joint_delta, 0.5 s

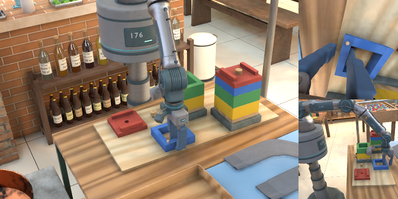R joints 0 82 57 0 42 -102, 718 -1 32, -1 0 -100, -98 -22 1, 34. Torso joints 373. Camera 1784 -288 879, -84 16 -52, 22 97 -5

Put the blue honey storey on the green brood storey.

R500501495500505500466
